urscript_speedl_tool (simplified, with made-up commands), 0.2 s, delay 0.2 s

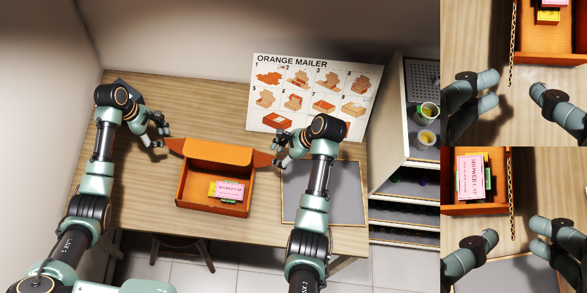R 166 1189 527, -46 88 9, 17 0 98, 27, tips 0 -22 145, 12 22 147, -12 22 147. L -187 1189 586, 46 88 -8, -18 0 -98, 26, tips 0 23 145, 12 -21 147, -12 -21 147. Base. Camera 1398, 0 91 42, 100 0 0

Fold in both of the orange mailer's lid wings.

right: speedl(in_tool([-0.003, -0.001, 0.027, 0.00, 0.00, 0.00]), a=5)
right: rq_move(231)
right: set_thumb([0.000, 0.014, 0.000])
right: set_index([0.000, -0.014, 0.000])
right: set_middle([0.000, -0.014, 0.000])
left: speedl(in_tool([0.005, -0.001, 0.032, -0.02, 0.00, 0.02]), a=5)
left: rq_move(232)
left: set_thumb([0.000, -0.012, 0.002])
left: set_index([0.000, 0.015, 0.000])
left: set_middle([0.000, 0.017, 0.000])
set_base([0.000, 0.000, 0.00])
